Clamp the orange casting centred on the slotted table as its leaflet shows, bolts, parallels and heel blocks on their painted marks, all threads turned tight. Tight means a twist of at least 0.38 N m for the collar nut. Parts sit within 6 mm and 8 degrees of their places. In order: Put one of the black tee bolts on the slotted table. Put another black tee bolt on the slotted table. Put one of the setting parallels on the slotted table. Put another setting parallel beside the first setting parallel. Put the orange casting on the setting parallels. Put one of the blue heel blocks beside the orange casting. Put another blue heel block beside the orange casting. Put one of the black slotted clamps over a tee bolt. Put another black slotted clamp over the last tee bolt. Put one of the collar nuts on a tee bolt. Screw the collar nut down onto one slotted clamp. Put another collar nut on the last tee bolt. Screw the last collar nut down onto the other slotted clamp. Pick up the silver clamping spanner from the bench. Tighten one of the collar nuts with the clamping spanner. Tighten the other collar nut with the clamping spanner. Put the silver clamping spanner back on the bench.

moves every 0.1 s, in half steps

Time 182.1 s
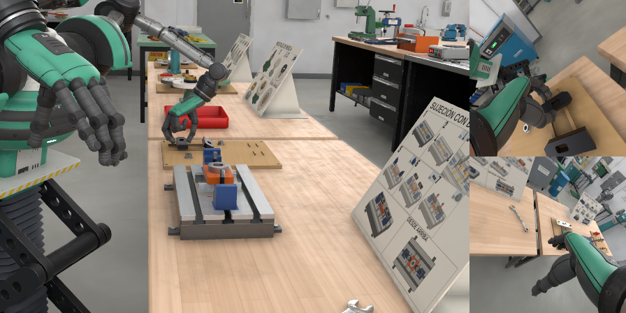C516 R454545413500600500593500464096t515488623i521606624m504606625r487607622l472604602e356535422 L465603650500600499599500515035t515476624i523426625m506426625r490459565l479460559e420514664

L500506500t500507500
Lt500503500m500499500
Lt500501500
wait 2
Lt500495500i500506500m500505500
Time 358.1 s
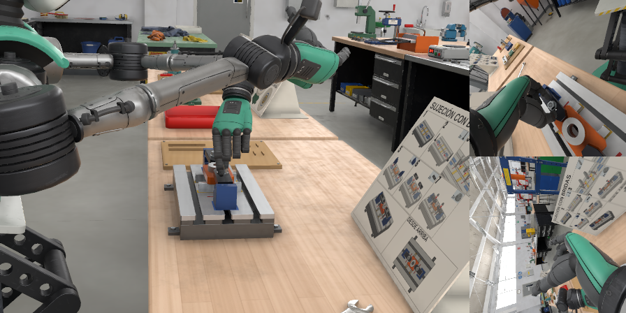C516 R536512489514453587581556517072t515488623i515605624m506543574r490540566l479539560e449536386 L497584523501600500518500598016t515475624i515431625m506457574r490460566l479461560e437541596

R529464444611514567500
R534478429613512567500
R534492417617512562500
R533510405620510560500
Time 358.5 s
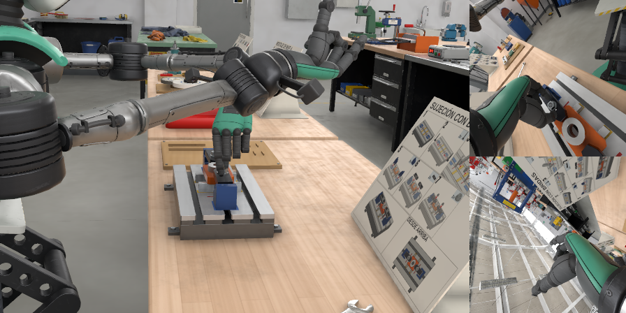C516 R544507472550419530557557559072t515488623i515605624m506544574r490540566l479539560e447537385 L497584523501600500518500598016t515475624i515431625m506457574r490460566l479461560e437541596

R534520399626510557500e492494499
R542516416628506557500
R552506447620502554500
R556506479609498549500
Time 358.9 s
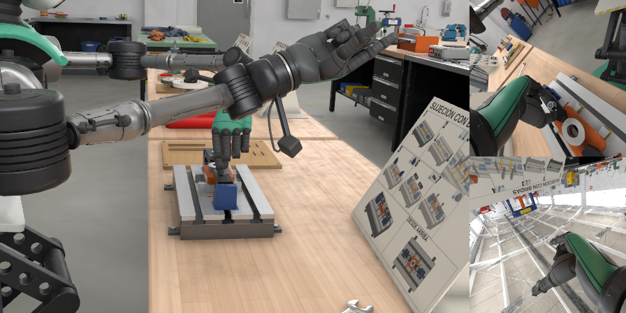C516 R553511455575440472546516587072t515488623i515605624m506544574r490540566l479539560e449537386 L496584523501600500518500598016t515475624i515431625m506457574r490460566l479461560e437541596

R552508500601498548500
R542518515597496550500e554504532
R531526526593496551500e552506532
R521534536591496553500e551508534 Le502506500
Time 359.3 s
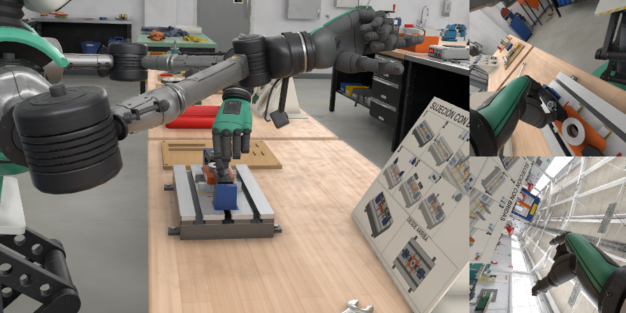C516 R563518456587505451548467581072t515488623i515605624m506544574r490540566l479539560e459537392 L497584523501600500518500598016t515475624i515431625m506457574r490460566l479461560e437542596

R513542541595500555500
R504554532599506554500
R500556518596516547500
R497554504590524539500
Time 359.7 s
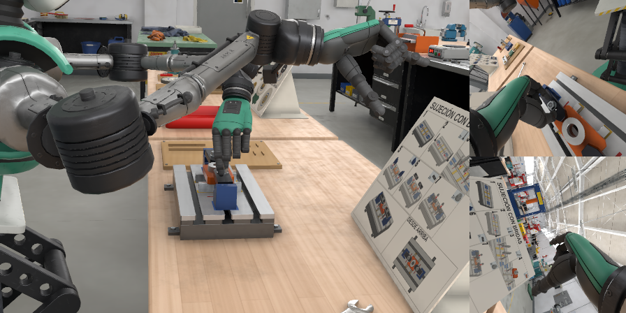C516 R564531462573561469568442545072t515488623i515605624m506544574r490540566l479539560e467538397 L497584523501600500518500598016t515475624i515431625m506457574r490460566l479461560e437542596

R493556491579532539500
R485562464571544540500
R475574429560556543500
R462578404548564544500
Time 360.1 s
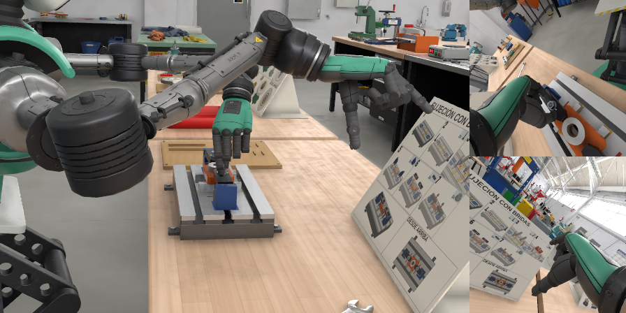C516 R560544456550586485586450500072t515488623i515605624m506544574r490540566l479539560e466539397 L497584523501600499518500598016t515475624i515431625m506457574r490460566l479461560e437542596

R452572401537566542500
R447560410529562537500
R446552420522558534500
R447540432518552528500
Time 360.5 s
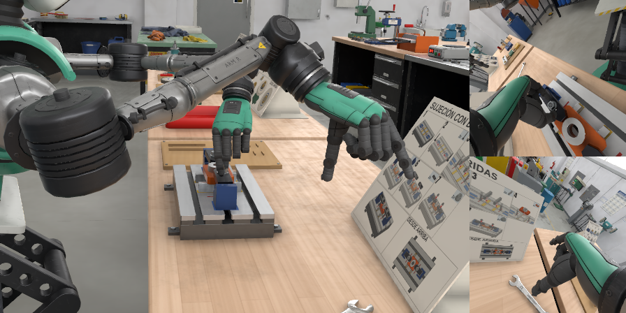C516 R547559437518598493584481449072t515488623i515605624m506544574r490540566l479539560e461538393 L497584523501600500518500598016t515475624i515431625m506457574r490460566l479461560e437542596

R449532444513546525500
R454524453508538519500
R463518462506532515500
R470512471503524512500
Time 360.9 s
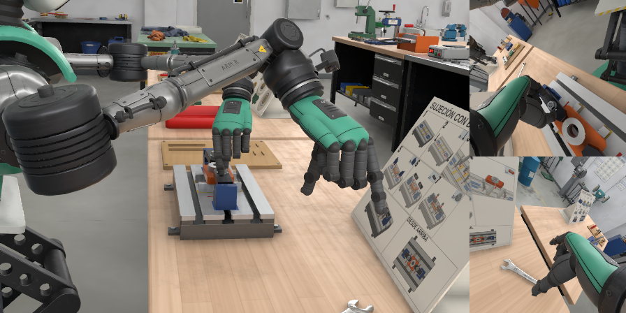C516 R538564428505600498569495428072t515488623i515605624m506544574r490540566l479539560e458537391 L497584523501600500518500598016t515475624i515431625m506457574r490460566l479461560e437542596

R479508480501516510500
R489504489501508506500
R496500497
hold
hold
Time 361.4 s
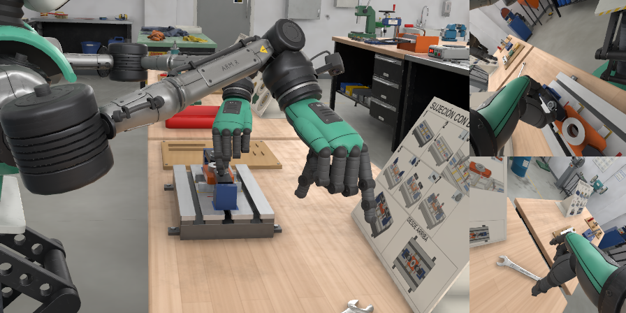C516 R536564426502600498565498424072t515488623i515605624m506544574r490540566l479539560e457537390 L497584523501600500518500598016t515475624i515431625m506457574r490460566l479461560e437542596

hold
R500512500t500503501i500492502
R500526500500502500500t500508502i500486502
R498552498t500511501i500484498
R498570500t500512500i500488494
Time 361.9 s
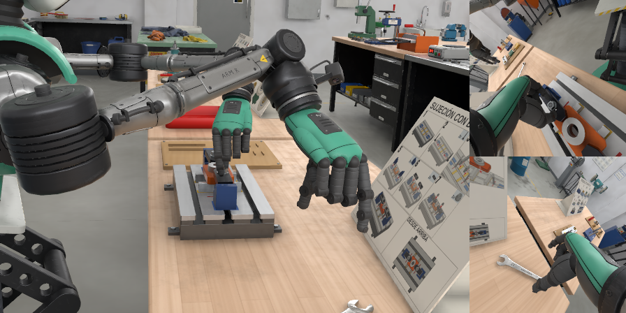C516 R536568426502600498565498424062t515493624i515595626m506544574r490540566l479539560e456537390 L497584523501600500518500598016t515475624i515431625m506457574r490460566l479461560e437542596

R498588500t500510498i500490487
R500594500t500509494i501489485
R500596498t500511487i501490489
R498592498t500511484i501490494
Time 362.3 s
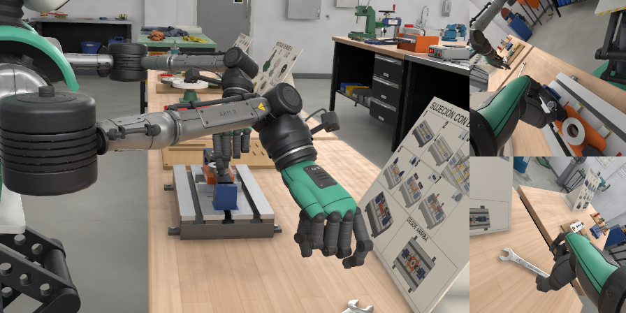C516 R536588426501600498565498424037t516509619i516577609m506544574r490540566l479539560e455538389 L497584523501600500518500598016t515475624i515431625m506457574r490460566l479461560e437542596

R498578500t501510487i501491498
R498562500t501511493i500494499
R500542500t501510498i500497500
R500526500t500505499i501494498m500500499r500500499l500500499
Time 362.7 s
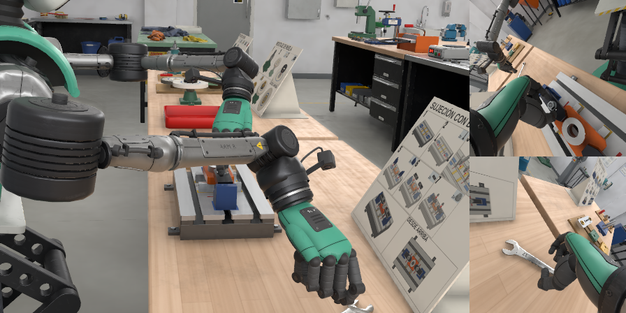C516 R536601426501600498565498424019t517522606i517569608m506544574r490540566l479539560e456539390 L497584523501600500518500598016t515475624i515431625m506457574r490460566l479461560e437542596

R500512500t500498500i500499500m501500500l500499500
Rt500499500m500500501
Rt500501500i500500501m500500501
Rt501510498i502491497m500500498r500501498l500501498
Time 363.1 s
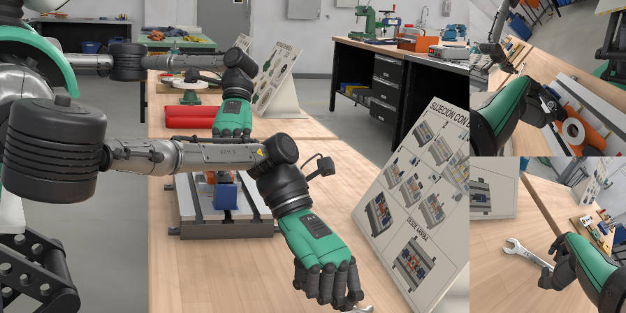C516 R536603426502600498565498424018t517522606i517567607m506543574r490540566l479539560e456540390 L497584523501600500518500598016t515475624i515431625m506457574r490460566l479461560e437542596

Rt500501500i500501500m500500499r500500501l500501500
Rt500501500m500500501r500500501
R500500500t500498501m500500501
Rm500500501
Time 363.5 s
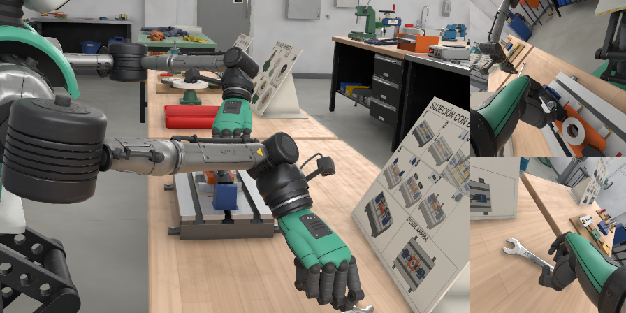C516 R536603426502600498565498424014t517526606i518567607m506543574r490540566l478539559e456540390 L497584523501600500518500598016t515475624i515431625m506457574r490460566l479461560e437542596

hold
R500502500
R500508500498500500500
R502516500
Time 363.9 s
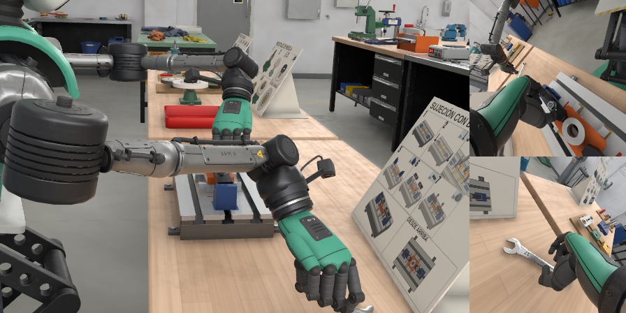C516 R536604426502600497565497424015t517526606i517568607m506543574r490540566l478539560e456540390 L497584523501600500518500598016t515475624i515431625m506457574r490460566l479461560e437542596

R504528500
R504532498500498500500
R500532498
R498524500
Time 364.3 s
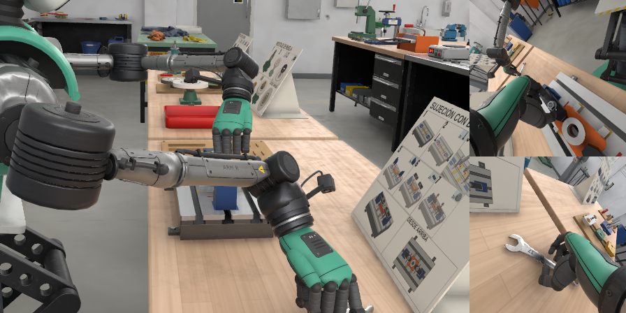C516 R537610426501600497565497424015t517526606i517568607m506543574r490540566l478539560e457542390 L497584523501600500518500598016t515475624i515431625m506457574r490460566l479461560e437542596

R498516500
R500508500
hold
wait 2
R500500500
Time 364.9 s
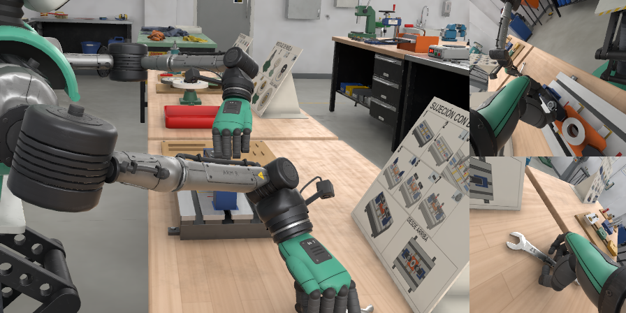C516 R537612426501600497565497424015t517526606i517568607m506543574r490540566l478539560e458542391 L497584523501600500518500598016t515475624i515431625m506457574r490460566l479461560e437542596

R500504500
R500506500
R500504500502502500500
R500502500
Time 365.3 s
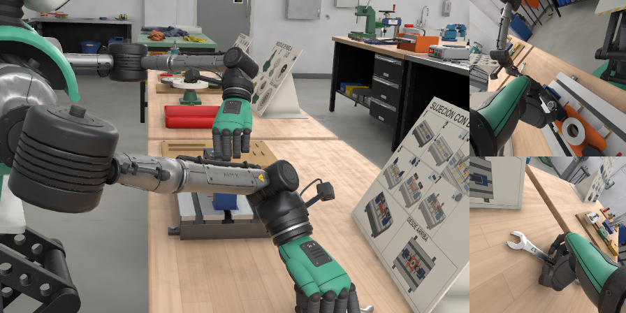C516 R537613426501600498565498424015t517526606i517568607m506543574r490540566l478539560e458542391 L497584523501600500518500598016t515475624i515431625m506457574r490460566l479461560e437542596

R500502500
hold
R498504500
hold
R500500500
Rt500499501
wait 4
Rt500502500i500498500
Rt500505500i500495500
hold
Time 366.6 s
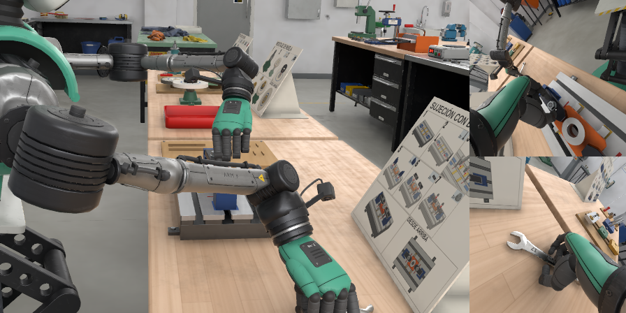C516 R537613426501600498565498424013t517527606i517567607m506543574r490540566l478539560e458542391 L497584523501600500518500598016t515475624i515431625m506457574r490460566l479461560e437542596

Ri501495500
R498502498i501495500
Ri500500501
Rt500502500i499501500
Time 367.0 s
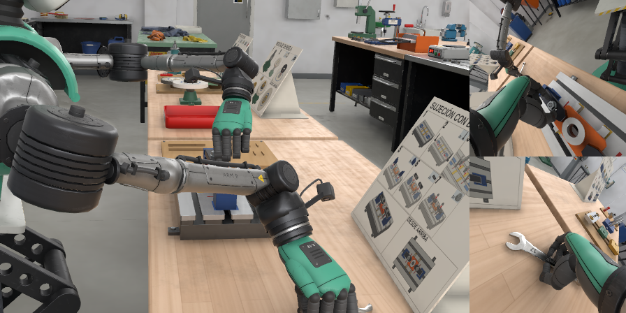C516 R537613426502600498565498424006t517531606i518562608m506543574r490540566l478539560e458542391 L497584523501600500518500598016t515475624i515431625m506457574r490460566l479461560e437542596

Rt500499500i500499500
R500502500t501501499i501496499m500500498r500500498l501500498
Ri501495499m500500497r500500497
Rt500503499i500495499m500500497l501500497
Rt500503499m500500497r500500497
Rm500500497r500500497l501500498
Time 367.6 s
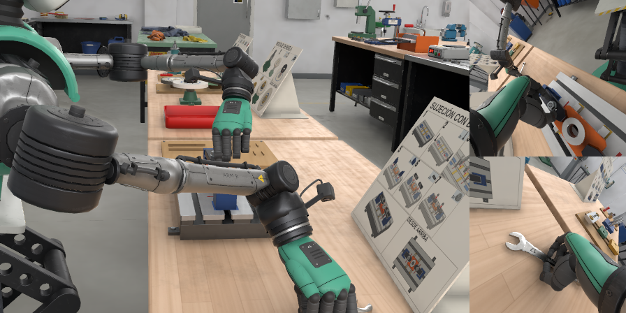C516 R537613426502600498565497424005t518532606i518560607m506543571r490540563l479540557e458542391 L497584523501600500518500598016t515475624i515431625m506457574r490460566l479461560e437542596

Rt500503499i501496499m500500497l500500498
Rm500500497r500500497l500500498
hold
R500500500m500500497r500501497l500501498 L500494500
R500494500 L500484502
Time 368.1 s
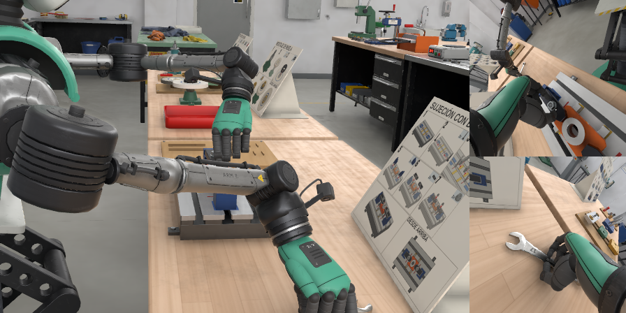C516 R537613426502600498565497424004t518533606i518561608m506543567r490540559l479540554e458542391 L497584523501600500518500598016t515475624i515431625m506457574r490460566l479461560e437542596

R500482500 L495468511500496500500
R500466500m500501498r500501499l500501498 L488452530500488500500
R500450502 L477450555500476500500
R498434502 L468462581500466500500e434482573
